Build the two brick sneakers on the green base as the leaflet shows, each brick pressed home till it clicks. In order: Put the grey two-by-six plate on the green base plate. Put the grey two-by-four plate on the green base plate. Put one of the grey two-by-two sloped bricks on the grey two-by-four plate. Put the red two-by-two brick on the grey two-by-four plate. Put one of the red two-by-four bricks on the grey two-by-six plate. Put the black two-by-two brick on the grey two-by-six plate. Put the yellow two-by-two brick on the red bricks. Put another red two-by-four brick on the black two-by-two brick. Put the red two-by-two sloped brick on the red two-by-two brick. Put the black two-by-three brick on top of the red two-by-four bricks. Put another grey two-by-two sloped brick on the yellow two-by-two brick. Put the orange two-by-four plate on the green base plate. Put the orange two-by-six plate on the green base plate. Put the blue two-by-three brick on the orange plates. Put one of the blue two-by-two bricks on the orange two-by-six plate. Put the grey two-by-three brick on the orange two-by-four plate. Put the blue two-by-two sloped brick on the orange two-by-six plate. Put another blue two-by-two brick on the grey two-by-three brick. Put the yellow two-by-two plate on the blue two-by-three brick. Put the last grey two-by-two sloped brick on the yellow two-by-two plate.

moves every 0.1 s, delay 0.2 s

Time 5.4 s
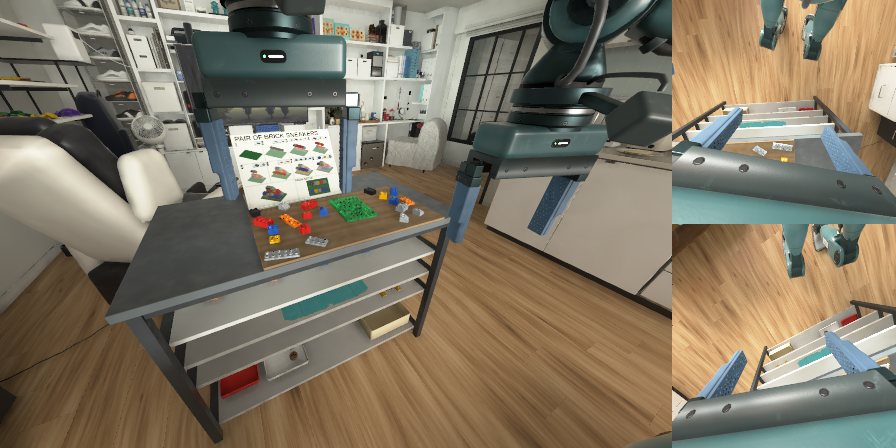C530 R552540310500600500401500484110e609491262 L487523307499600500401499484110e426481266

hold
R500497500 L500497500
R500490500e500491500 L500490500e500491500
R500482500e500482500 L500482500e500482500
R500476500e500477500 L500476500e500477500
R500475500e499477500 L500476500e501478500
R500477500e499478500 L500477500e501478500
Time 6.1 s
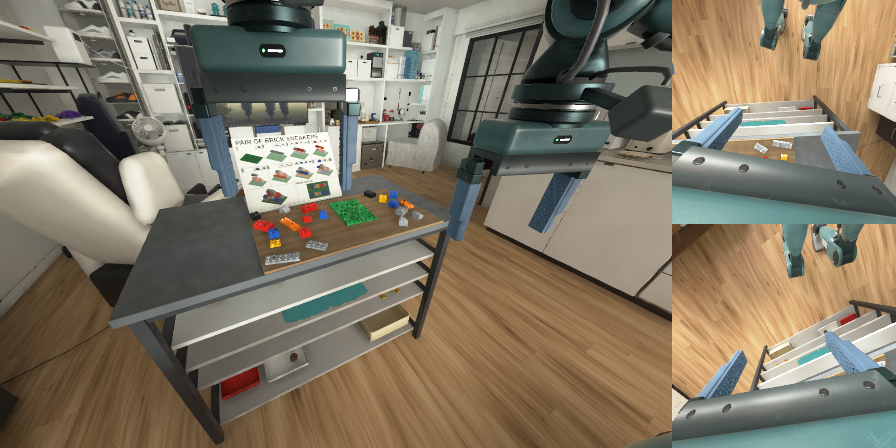C530 R552539310500600500401500484110e609492262 L487522307499600500401499484110e426482266

R500484500e501480500 L500484500e499480500
R500493500e501488501 L500492500e498487501
R500499500
hold
hold
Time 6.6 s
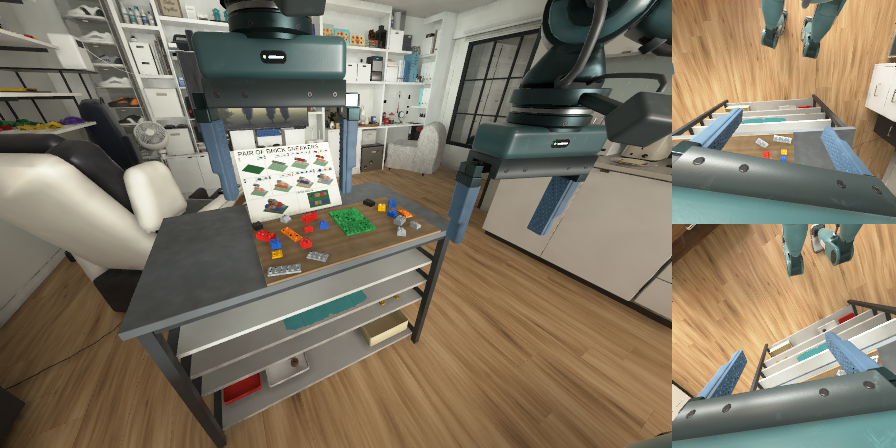C530 R552540310500600500401500484110e609491262 L487523307499600500401499484110e426481266

hold
hold
B502498501
B505496502
B508492503
B512488505
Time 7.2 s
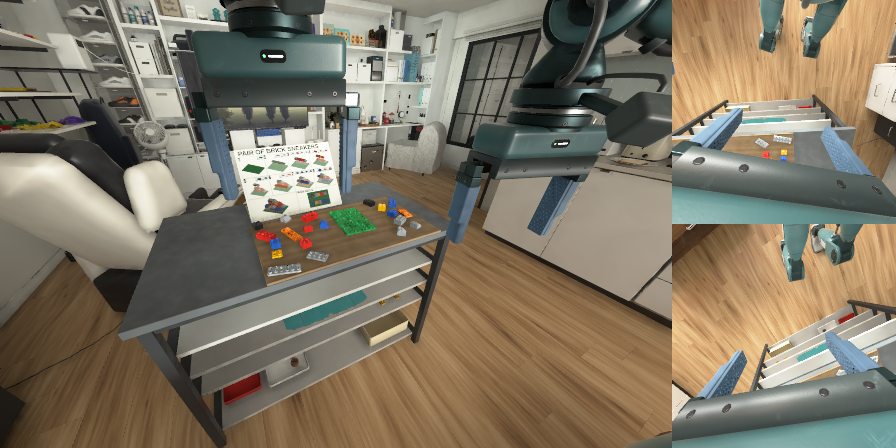C530 R552540310500600500401500484110e609491262 L487523307499600500401499484110e426481266

B516485506
B519482508
B522479509
B526476510
B529474511
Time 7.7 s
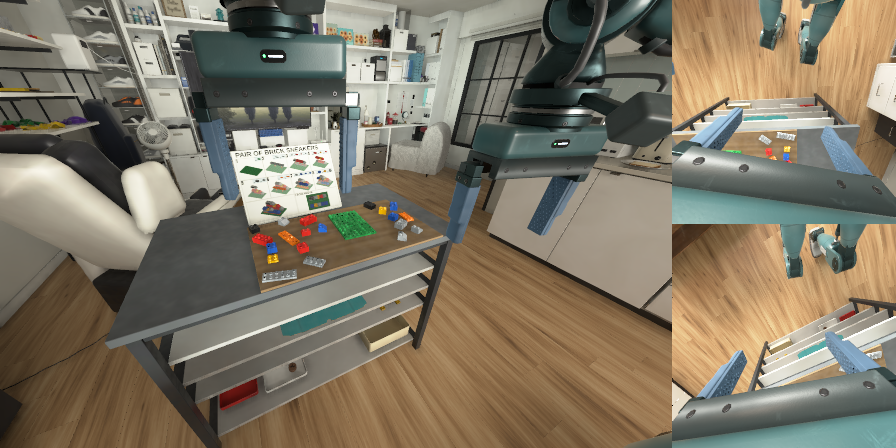C530 R552540310500600500401500484110e609491262 L487523307499600500401499484110e426481266

B531471513
B533469514
B535467514
B537465515
B539464516
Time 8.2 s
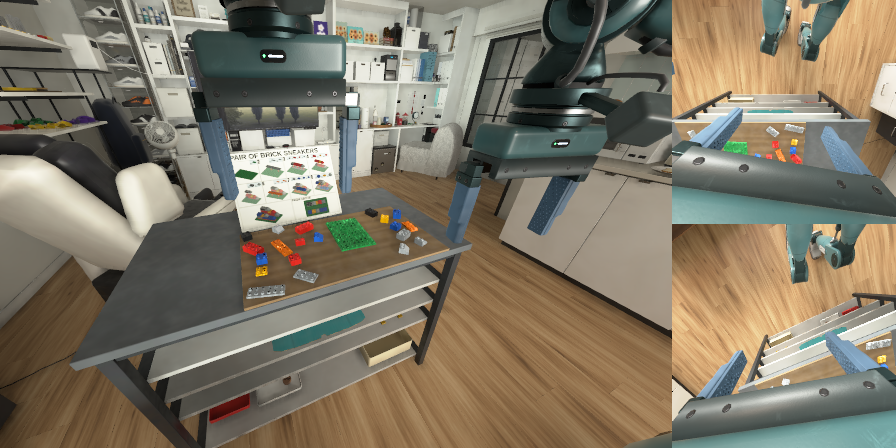C530 R552540310500600500401500484110e609491262 L487523307499600500401499484110e426481266

B540463516
B541462516
B542461516
B542461517
B542461517
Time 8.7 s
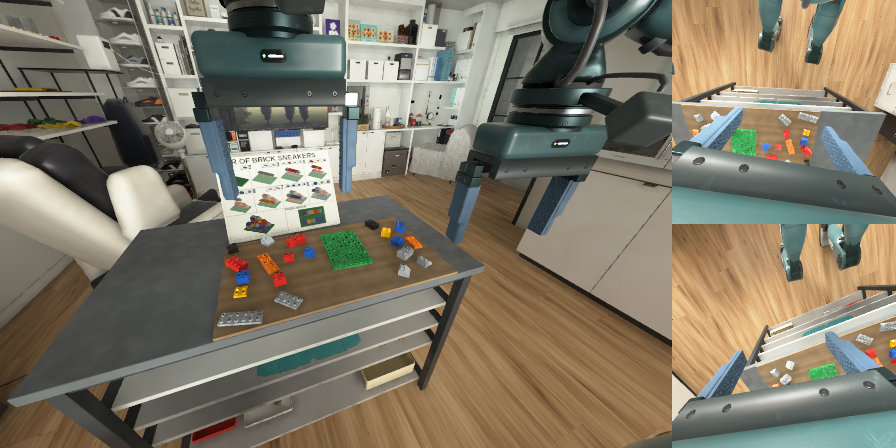C530 R552540310500600500401500484110e609491262 L487523307499600500401499484110e426481266

B541462517
B540463516
B539464516
B538465515
B536467514
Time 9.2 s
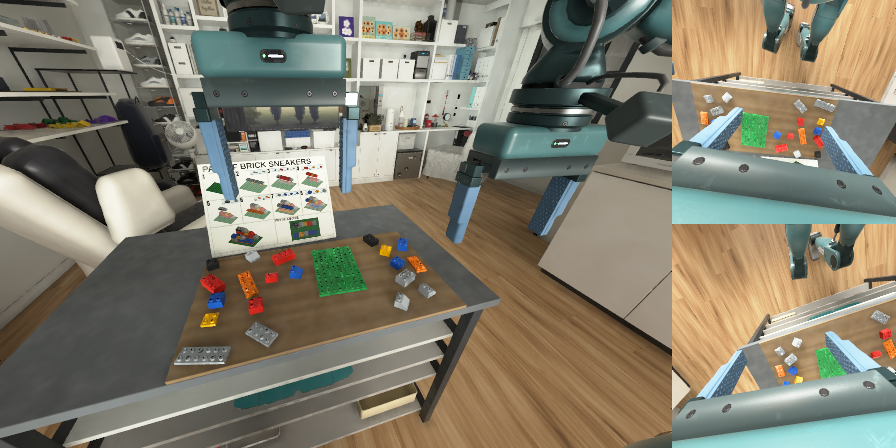C530 R552540310500600500401500484110e609491262 L487523307499600500401499484110e426481266

B534469513
B531471513
B528473512
B526475511
B523478509
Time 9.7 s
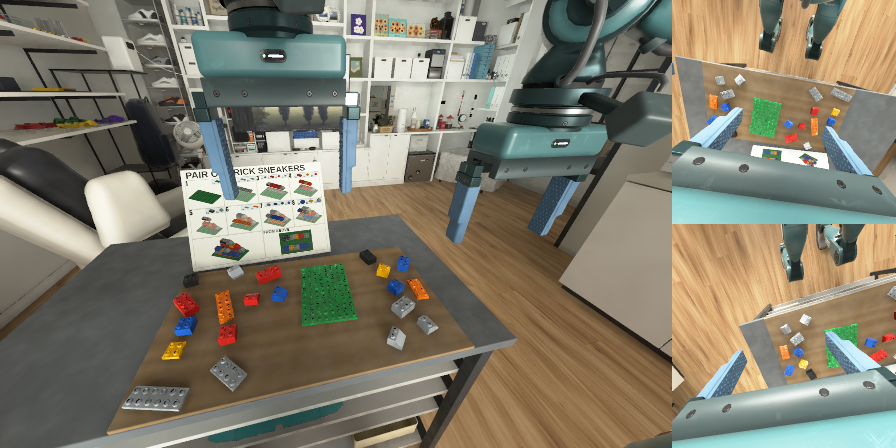C530 R552540310500600500401500484110e609491262 L487523307499600500401499484110e426481266

B520481508
B516485506
B513488505
B509491504
B505495502
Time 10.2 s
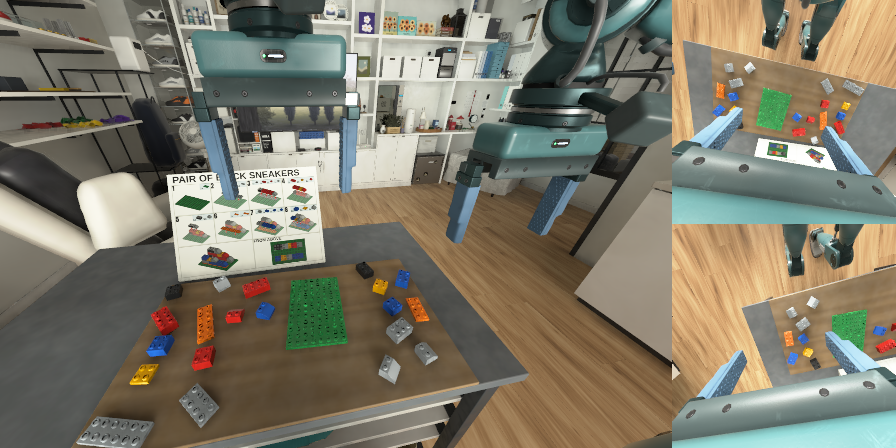C530 R552540310500600500401500484110e609491262 L487523307499600500401499484110e426481266

hold
hold
hold
hold
hold
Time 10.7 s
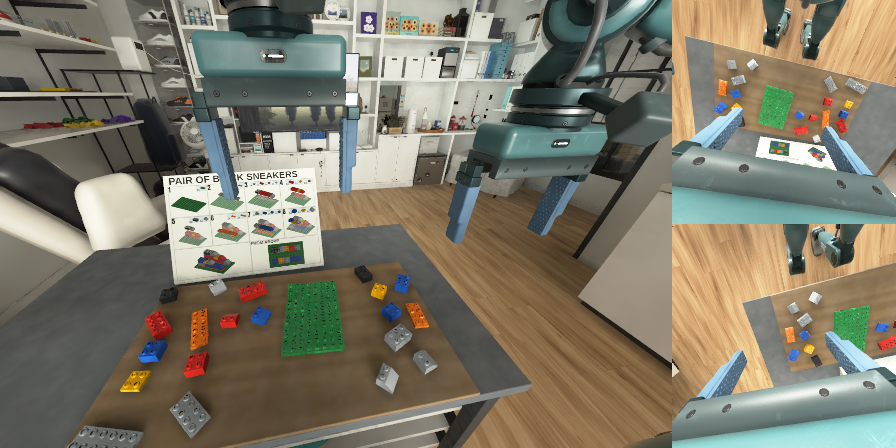C530 R552540310500600500401500484110e609491262 L487523307499600500401499484110e426481266

hold
R502500500500501500500
R506500501501503500500
R511501501501506501500
R515502501501508502500e509506490
R518503501501509502500e509506487
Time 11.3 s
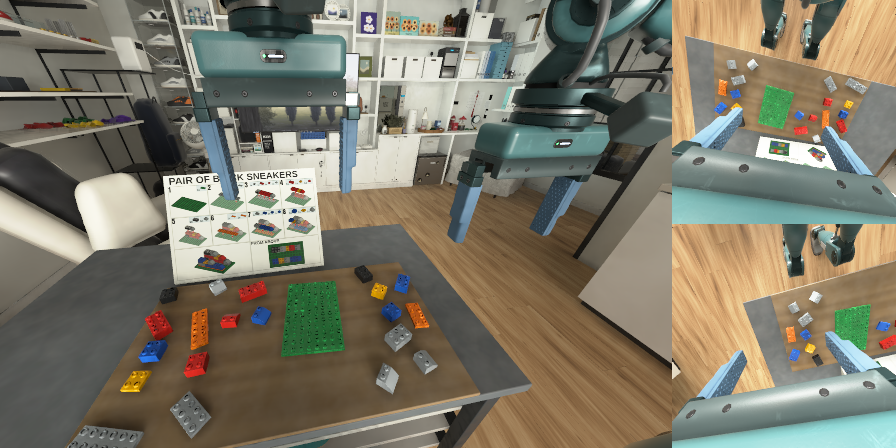C530 R553540310500600501401500486110e610491262 L487523307499600500401499484110e426481266

R520503501501511502500e511508486
R523505501501512502500e514512486
R525507500501513503500e515515485
R525510499501515504500e516517483
R525513498500515505500e517521484
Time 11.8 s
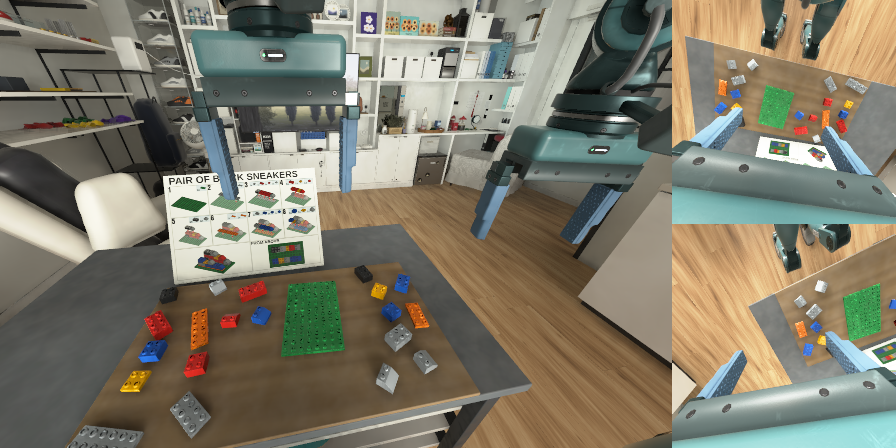C530 R563541311496600503400496504110e616496255 L487523307499600500401499484110e426481266

R524516498500515505500e517524486
R521519497499515506500e517527487
R517521497498514507500e515529490
R512524498497513507500e514532494
R507527499497512507500e512533498
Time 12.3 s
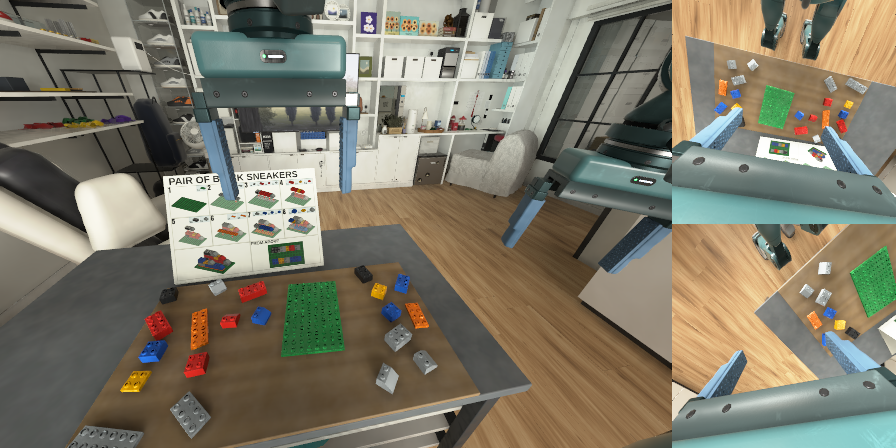C530 R575549310487599505406486531110e625509247 L487523307499600500401499484110e426481266

R501528499496510507500e511535502
R495529500496508506500e509535507
R490529501495506505500e506534513
R484528501495505505500e504533516
R479526502495503504500e502530519
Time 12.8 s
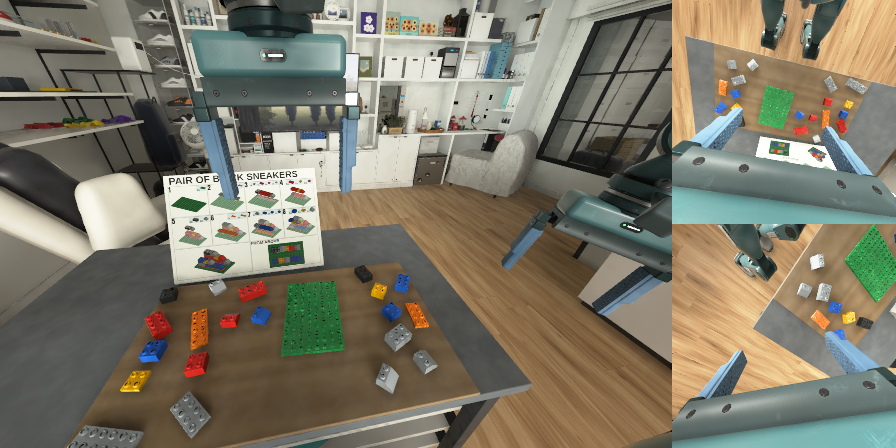C530 R578563309475597503417477551110e632527247 L487523307499600500401499484110e426481266

R475523502496501503500e499525524
R473521501496499501500e496524526
R471519501497499499500e494519529 Le501499500
R471517501498498498500e492513531
R470514501499497496500e490507532
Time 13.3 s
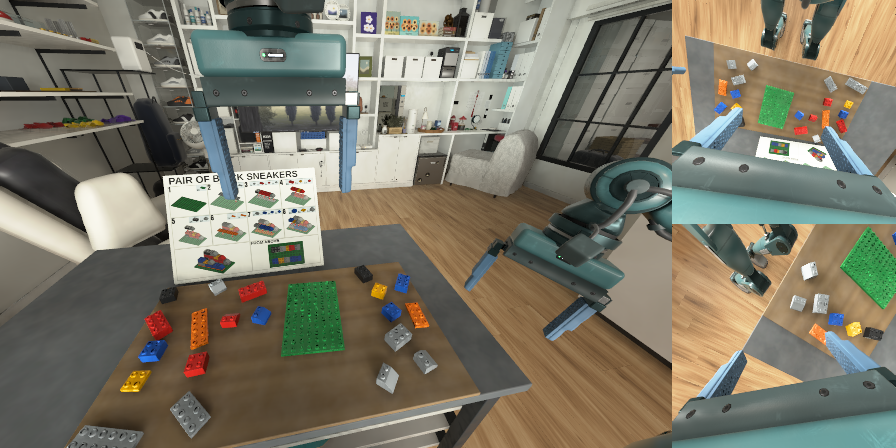C530 R566576310469595496421476556110e632542258 L487523307499600500401499484110e426481266

R473513499499496495500e489503531
R477511499500496494500e489499528
R481509499501497493500e489495526
R483507498501497493500e488492524
R486506498502497493500e488491521 Le500500500
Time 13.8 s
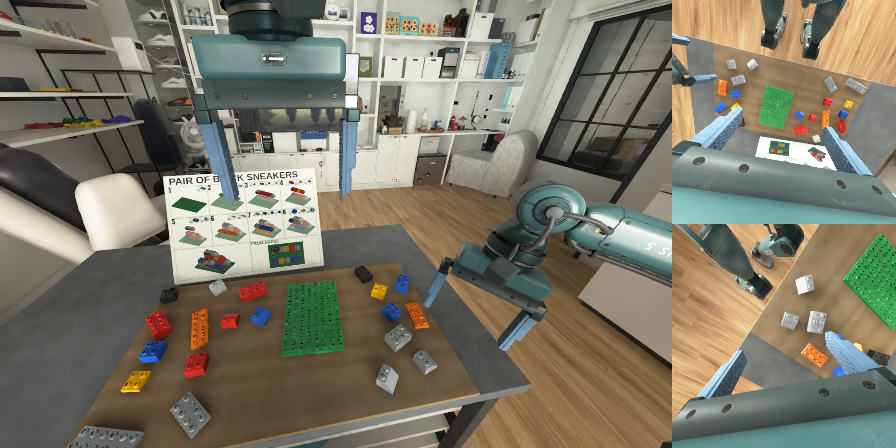C530 R551584310477597493416484552110e626546274 L487523307499600500401499484110e426481266

R489505499503498493500e488490518
R492505500503498493500e490489515
R494504500502498493500e490488514
R496503500502499494500e491488511
R497502500503499495500e493490508
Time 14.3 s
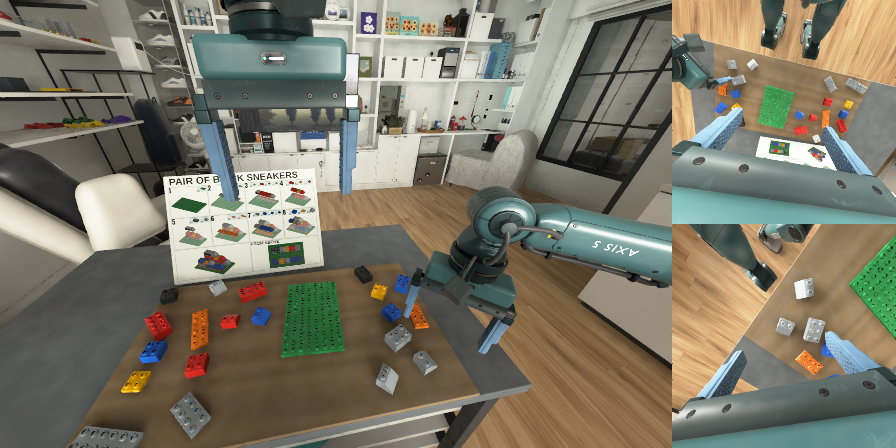C530 R545588309490599496412493547110e620541285 L487523307499600500401499484110e426481266

R499501500503499496500
R499501500502500497500
R500501500501500498500e496495503
R500501500500500499500
R500500500
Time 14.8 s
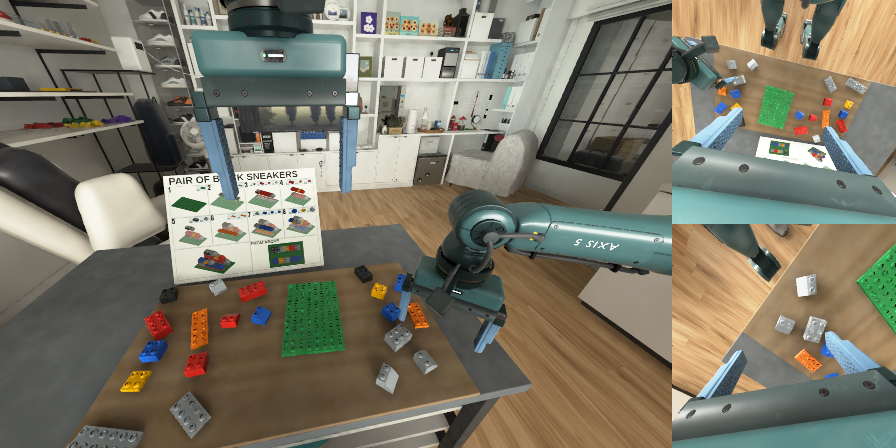C530 R543588309499600500411499546110e616537289 L487523307499600500401499484110e426481266

hold
hold
R500502500500502500460 L496507498500498500460
R500505500500504500460 L491515497500495500460
R500509500500508500460 L482526494500491500460
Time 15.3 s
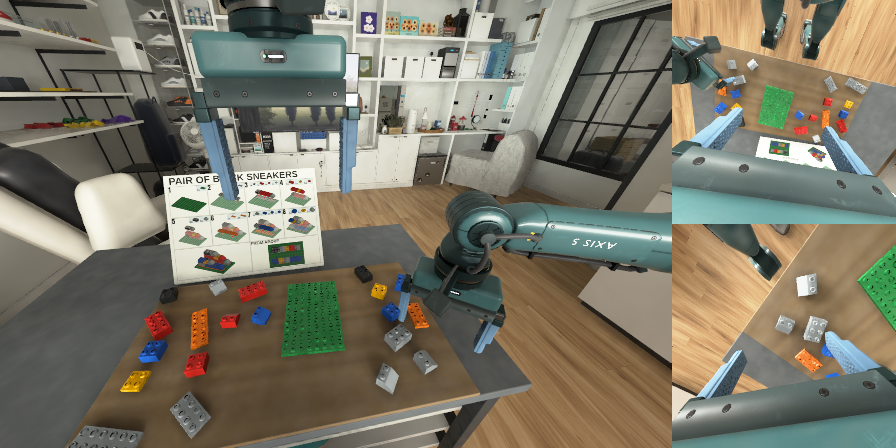C530 R543588309500600500411500546110e616536290 L487523307499600500401499484109e426481266

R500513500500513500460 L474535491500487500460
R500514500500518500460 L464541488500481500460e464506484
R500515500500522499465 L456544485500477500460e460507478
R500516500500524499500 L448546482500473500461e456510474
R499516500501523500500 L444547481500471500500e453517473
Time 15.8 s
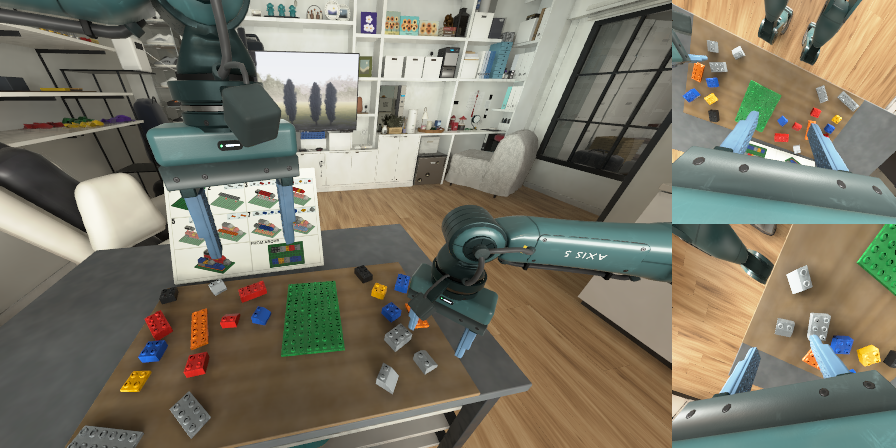C530 R543594309500600500424500565065e616537290 L473541302499600500408499460064e413484262

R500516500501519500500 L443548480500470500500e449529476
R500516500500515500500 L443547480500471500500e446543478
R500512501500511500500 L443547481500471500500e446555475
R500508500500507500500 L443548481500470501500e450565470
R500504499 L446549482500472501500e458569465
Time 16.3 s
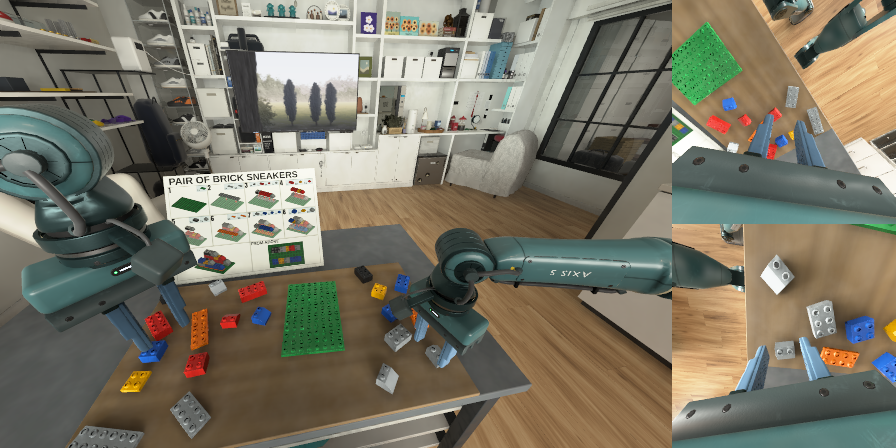C530 R543603309500600500452500588044e616541291 L443566291500600500441500419030e386497249

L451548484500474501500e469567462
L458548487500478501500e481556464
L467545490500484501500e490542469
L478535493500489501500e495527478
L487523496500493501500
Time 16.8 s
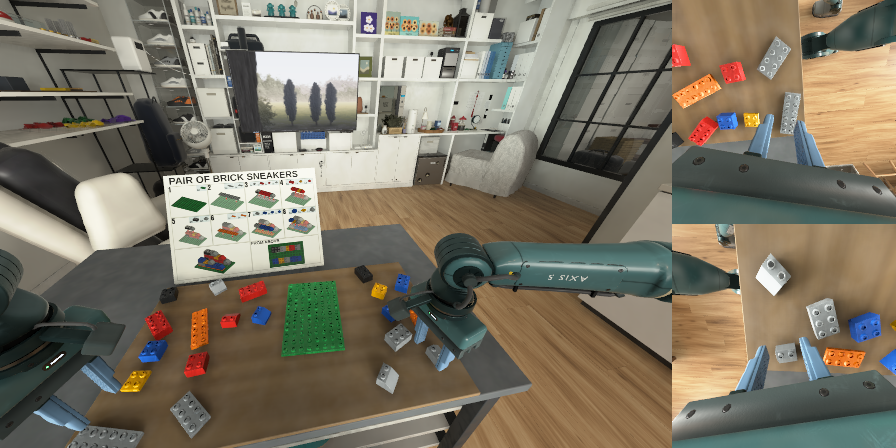C530 R543604309500600500456500590044e616541291 L419593282500600500484500401030e367531230

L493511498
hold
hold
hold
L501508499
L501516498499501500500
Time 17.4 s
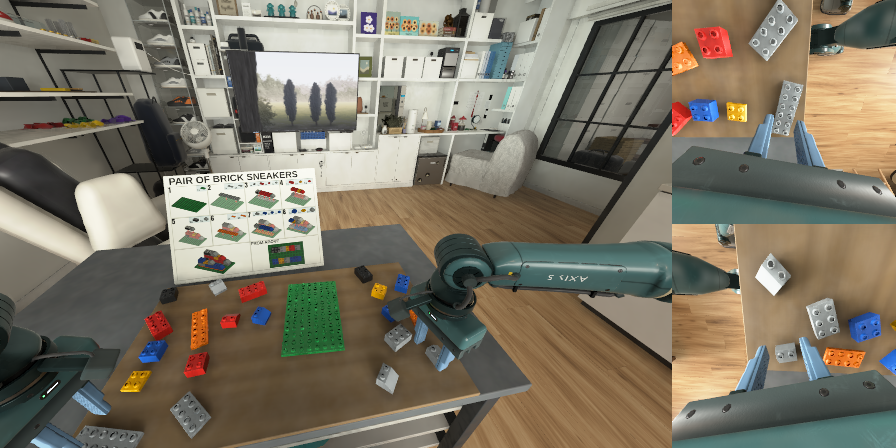C530 R543604309500600500456500590044e616541291 L413601280500600500492500400030e366539223

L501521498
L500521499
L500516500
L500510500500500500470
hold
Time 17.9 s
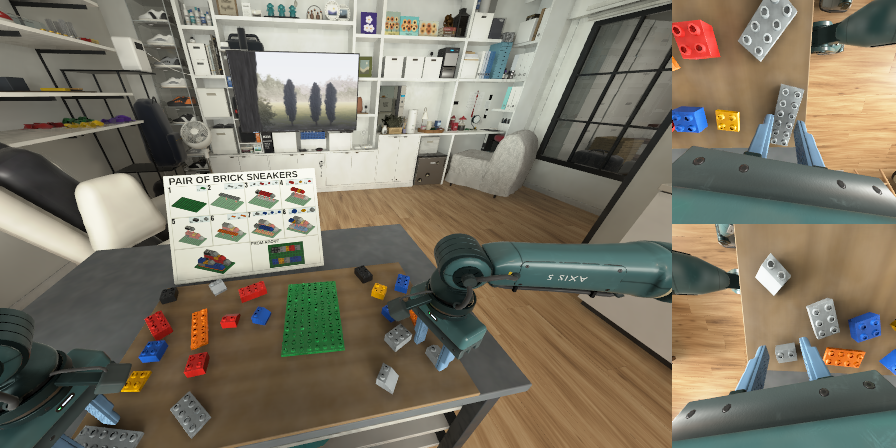C530 R543604309500600500456500590044e616541291 L414609279499600499492499400030e366540224

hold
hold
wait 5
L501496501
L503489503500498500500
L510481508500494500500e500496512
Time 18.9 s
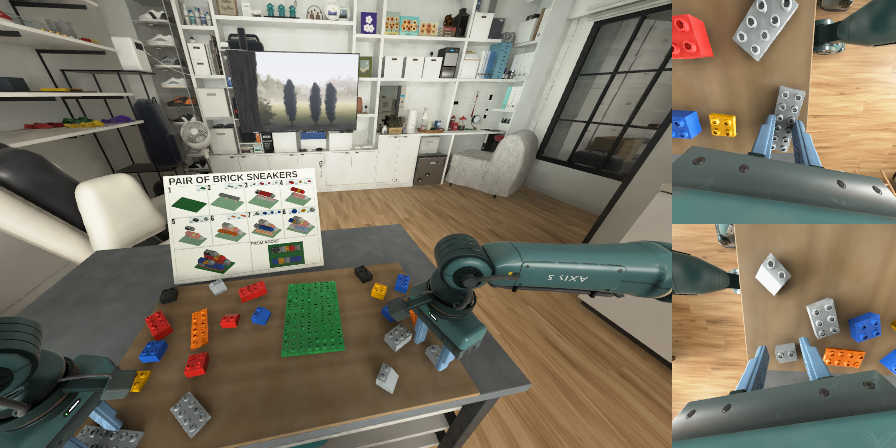C530 R543604309500600500456500590044e616541291 L414611279499600499491499400025e365540225

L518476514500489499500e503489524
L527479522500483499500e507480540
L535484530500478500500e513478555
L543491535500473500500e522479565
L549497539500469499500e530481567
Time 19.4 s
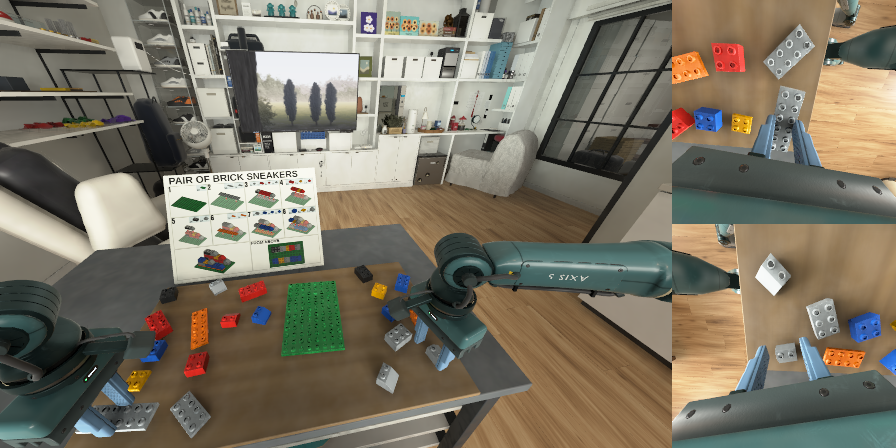C530 R543604309500600500456500590044e616541291 L421602286500600499508500400025e367535236

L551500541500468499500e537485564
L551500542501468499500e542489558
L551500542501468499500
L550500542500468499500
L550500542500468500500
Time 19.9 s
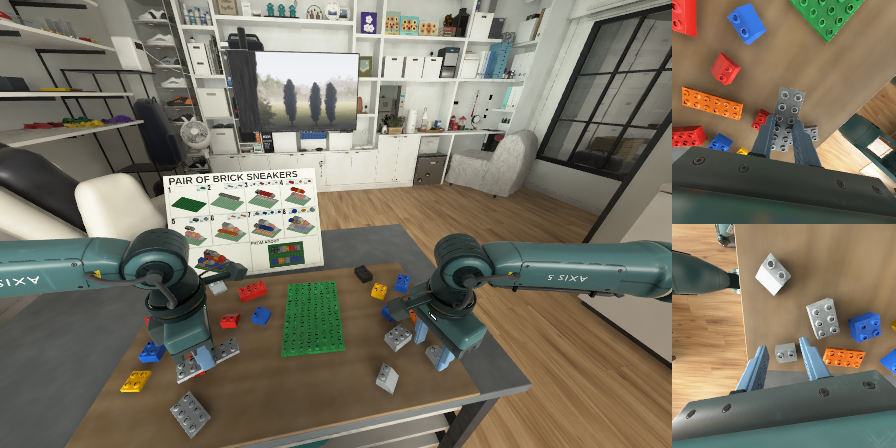C530 R543604309500600500456500590044e616541291 L446600307499600499559500419025e384526270

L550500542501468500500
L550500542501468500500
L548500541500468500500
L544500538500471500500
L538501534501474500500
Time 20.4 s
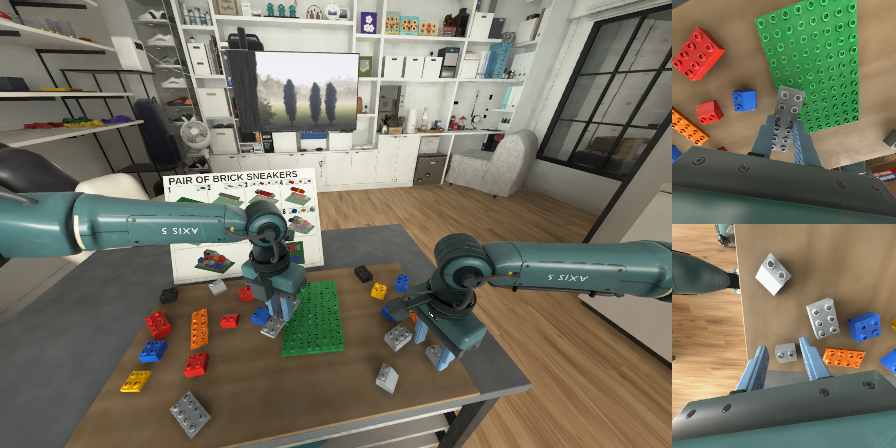C530 R543604309500600500456500590044e616541291 L473600329499600499594500466025e412526292

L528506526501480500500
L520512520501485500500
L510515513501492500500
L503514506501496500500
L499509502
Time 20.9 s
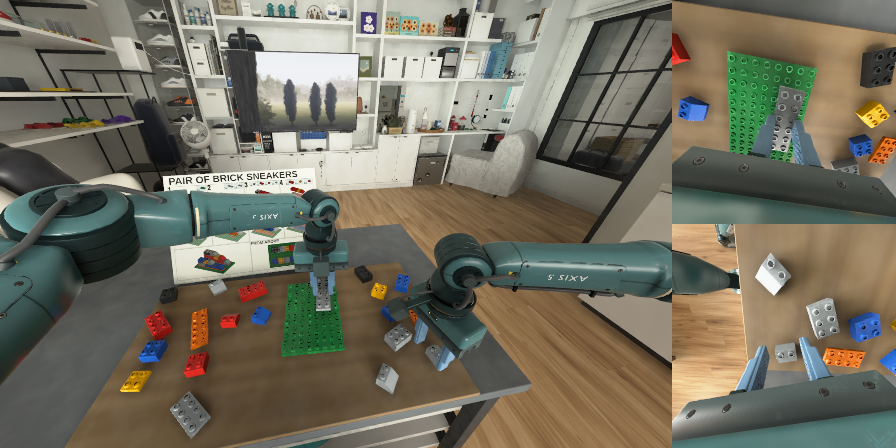C530 R543604309500600500456500590044e616541291 L492602345499600499600501507025e435532299

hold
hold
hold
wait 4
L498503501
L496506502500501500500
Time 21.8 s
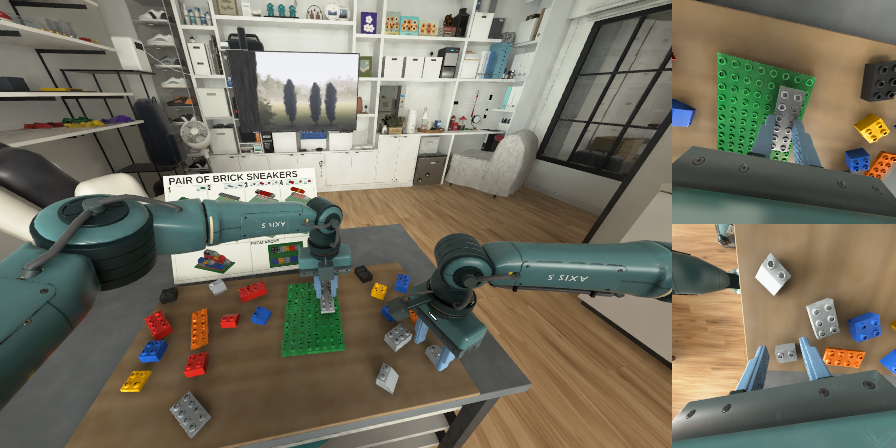C530 R543604309500600500456500590044e616541291 L493606346499600500599501511025e437534300

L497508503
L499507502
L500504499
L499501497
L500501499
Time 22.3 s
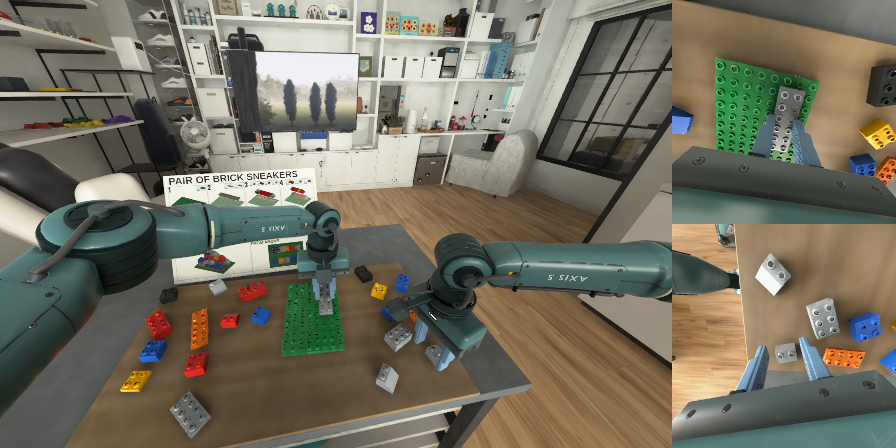C530 R543604309500600500456500590044e616541291 L492609347499600500600501510025e437536300

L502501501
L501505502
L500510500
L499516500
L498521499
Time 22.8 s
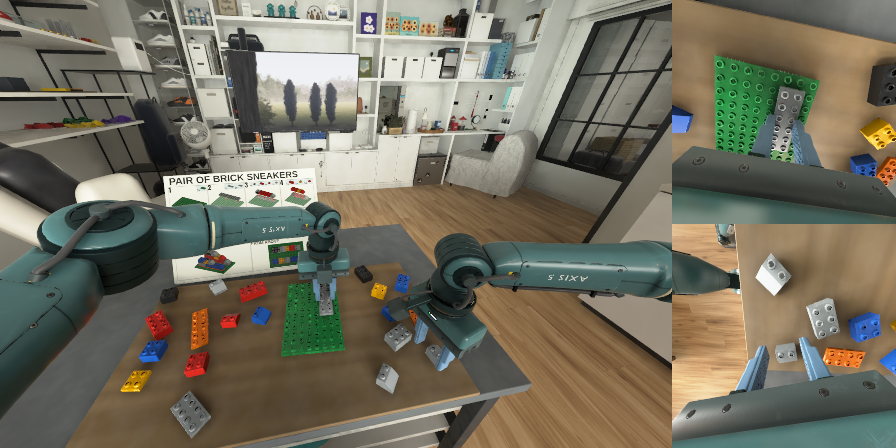C530 R543604309500600500456500590044e616541291 L492609347499600500600501510025e437536300

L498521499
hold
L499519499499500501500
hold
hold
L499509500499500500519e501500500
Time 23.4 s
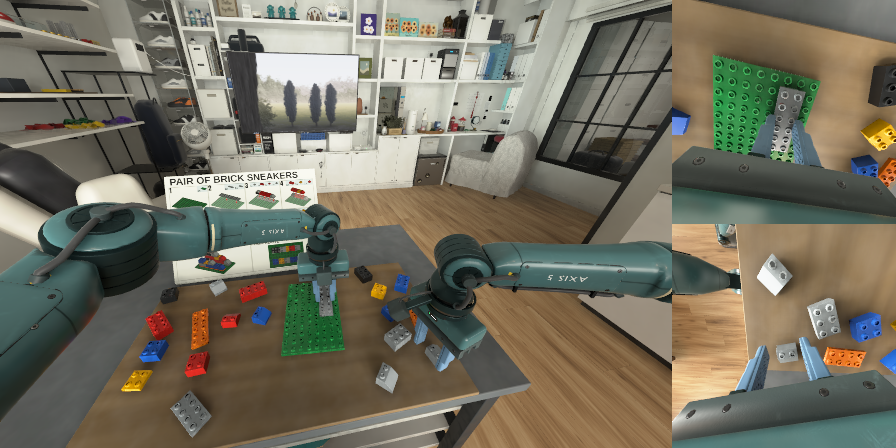C530 R543604309500600500456500590044e616542291 L492610348499600501599500510025e437537301

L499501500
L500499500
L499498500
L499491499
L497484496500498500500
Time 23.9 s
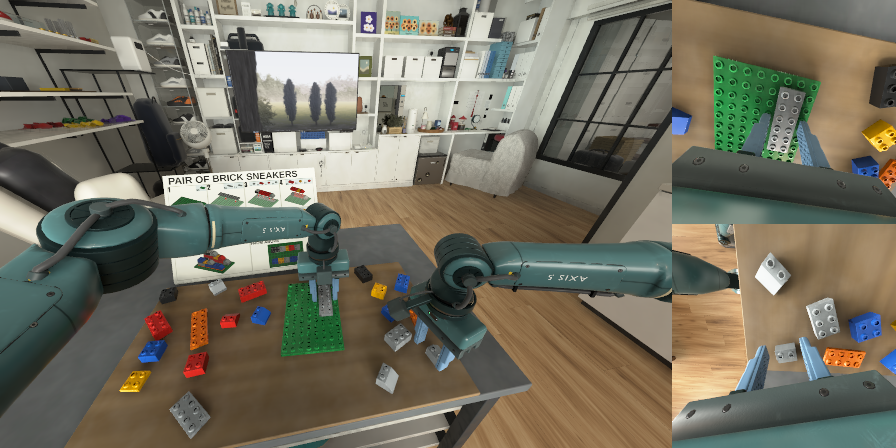C530 R543604309500600500456500590044e616541291 L492610347499600500599501510043e437535300

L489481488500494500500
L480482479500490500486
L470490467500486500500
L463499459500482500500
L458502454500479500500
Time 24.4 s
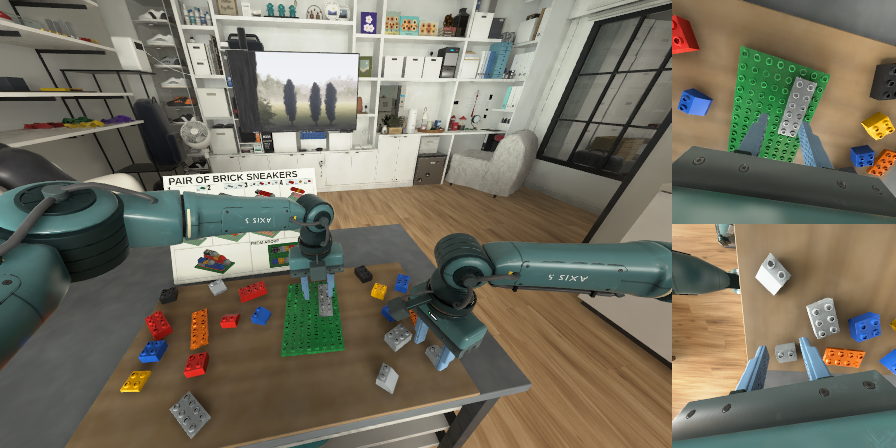C530 R543604309500600500456500590044e616541291 L487602342499600500598501518041e430529298

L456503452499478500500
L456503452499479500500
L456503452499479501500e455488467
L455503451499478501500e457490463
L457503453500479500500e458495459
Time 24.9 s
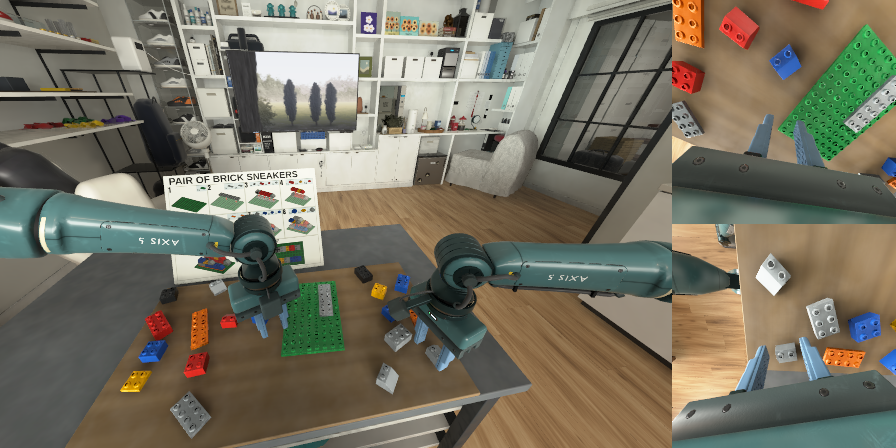C530 R543604309500600500456500590044e616541291 L466603318500600501585500552030e403521285

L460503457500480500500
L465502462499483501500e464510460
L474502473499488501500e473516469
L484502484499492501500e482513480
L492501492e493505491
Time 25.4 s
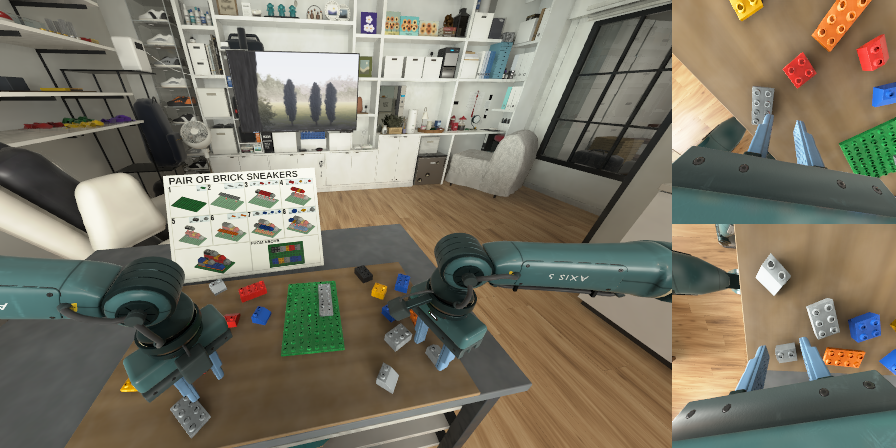C530 R543604309500600500456500590044e616541291 L445603293500600501560500580030e382520264

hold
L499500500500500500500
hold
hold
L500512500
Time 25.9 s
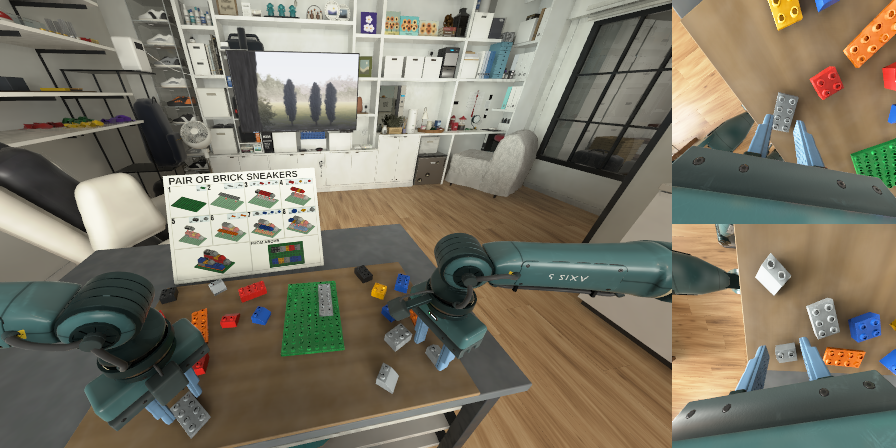C530 R543604309500600500456500590044e616541291 L440604289499600500555500584030e377523258

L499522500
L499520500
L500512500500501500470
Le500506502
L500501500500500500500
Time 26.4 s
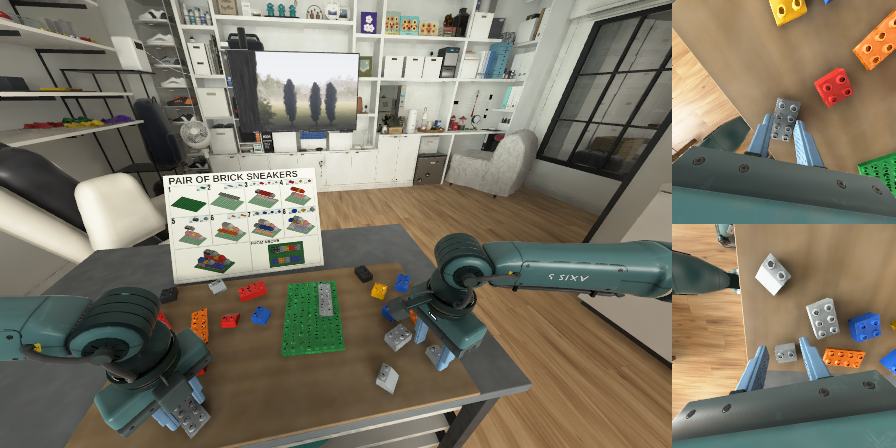C530 R543604309500600500456500590044e616541291 L440610289499600500555500584030e377526260

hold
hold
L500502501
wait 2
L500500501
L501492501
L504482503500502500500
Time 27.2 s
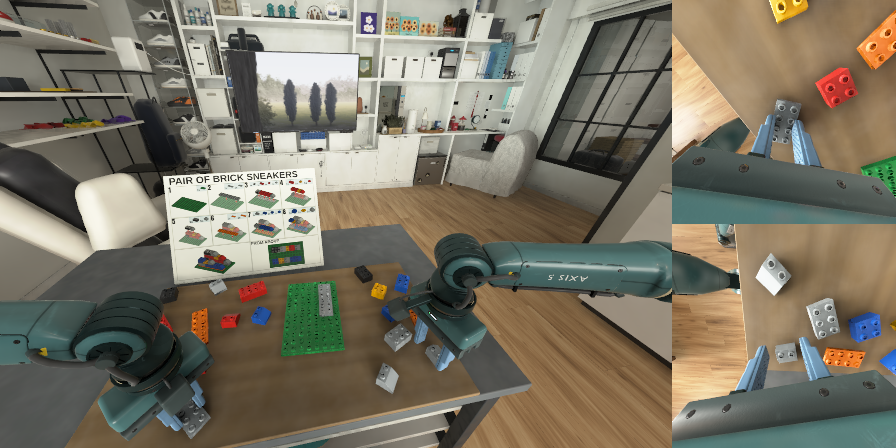C530 R543604309500600500456500590044e616541291 L440611289499600500555501583025e377528261

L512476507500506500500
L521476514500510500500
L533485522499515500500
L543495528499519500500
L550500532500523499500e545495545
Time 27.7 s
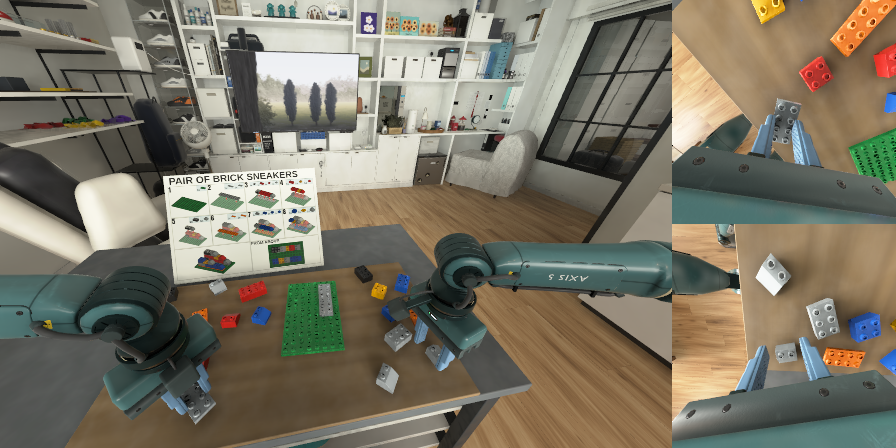C530 R543604309500600500456500590044e616541291 L445603292499600500562500579025e380523264

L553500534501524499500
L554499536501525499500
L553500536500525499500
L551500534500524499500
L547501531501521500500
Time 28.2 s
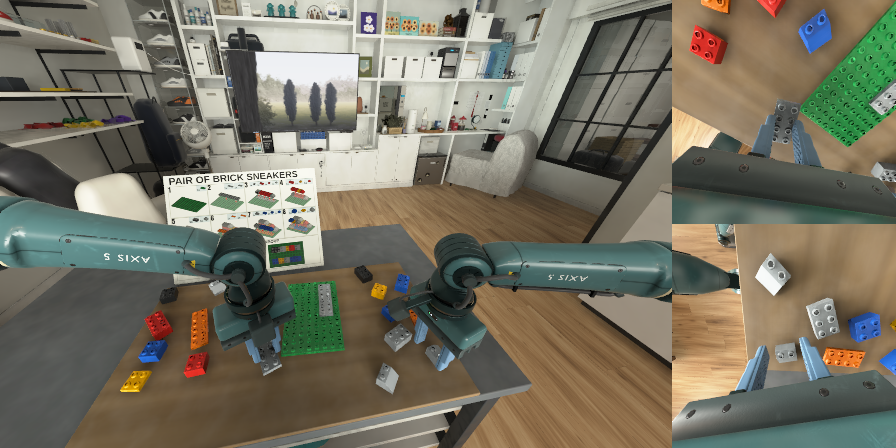C530 R543604309500600500456500590044e616541291 L470601310499600500588501547025e404522286

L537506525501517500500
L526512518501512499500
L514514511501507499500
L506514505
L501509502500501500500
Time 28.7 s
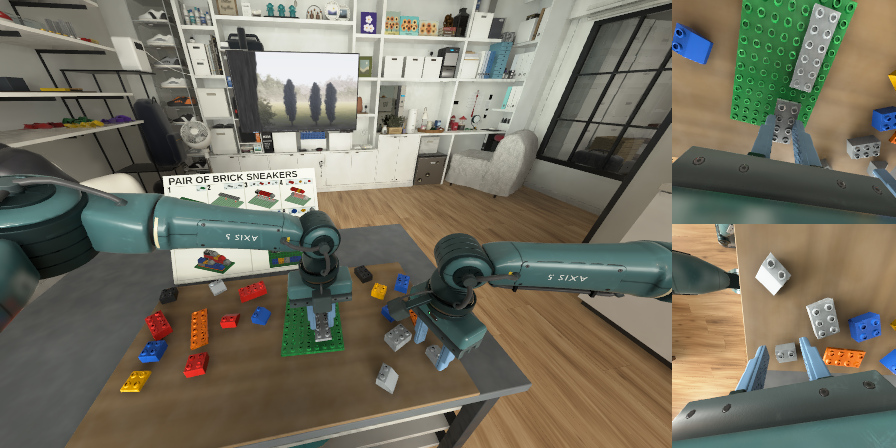C530 R543604309500600500456500590044e615541291 L493604324499600500599501514025e426528297

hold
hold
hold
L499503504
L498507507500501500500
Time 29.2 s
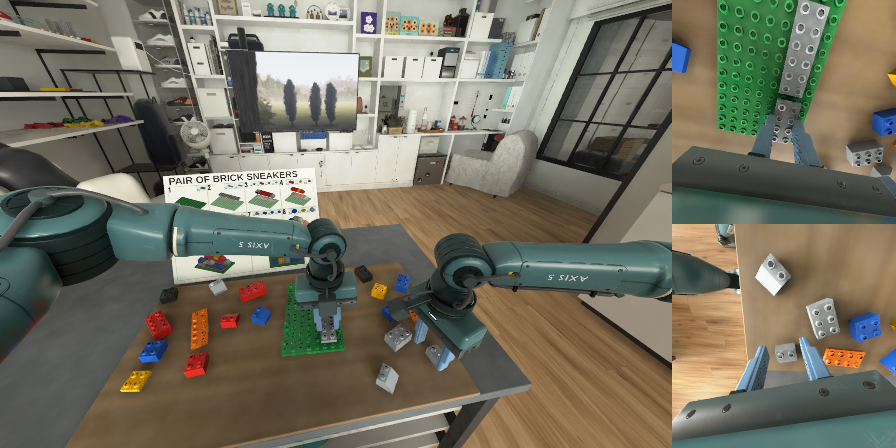C530 R543604309500600500456500590044e616541291 L494607326499600500599501511025e428531298

L497506505
hold
L501500500
L504500500
L503504499
